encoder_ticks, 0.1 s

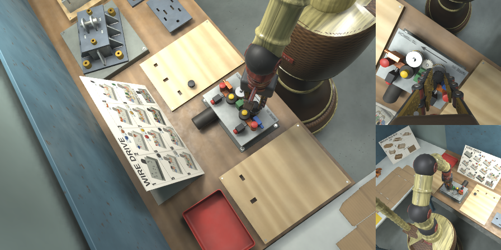R joints -10 2 37 108 0 32 164, 471 77 105, 1 0 -100, -43 90 0, 25. Torso joints 268. Camera 776 287 1007, -11 -33 -94, -72 68 -15
1938,2072,2464,3280,2048,2415,3918,25,268

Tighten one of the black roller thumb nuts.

1938,2071,2464,3282,2047,2416,3918,40,268
